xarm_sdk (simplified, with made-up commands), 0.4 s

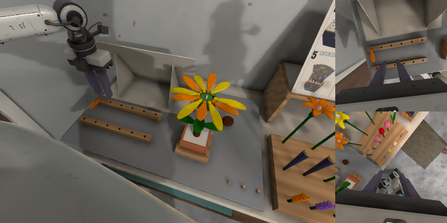R 335 -300 1103, 0 0 -100, -77 -64 0, 63. L 399 445 928, 0 -1 -100, 15 -99 1, 36. Base. Head 28 50. Camera 138 36 1331, 56 30 -77, 47 -88 0
right.set_servo_cartesian([335.1, -300.3, 1102.8, 179.9, 0.1, -50.2])
right.set_gripper_position(419)
left.set_servo_cartesian([399.4, 445.5, 928.2, 179.6, 0.3, 8.3])
left.set_gripper_position(241)
base.move(0.0, 0.0, 0.0)
head.move(28.4, 50.3)

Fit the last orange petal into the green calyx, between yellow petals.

right.set_servo_cartesian([335.0, -300.3, 1102.9, 179.9, 0.0, -50.2])
left.set_servo_cartesian([396.4, 534.5, 861.4, 180.1, 0.0, 9.6])
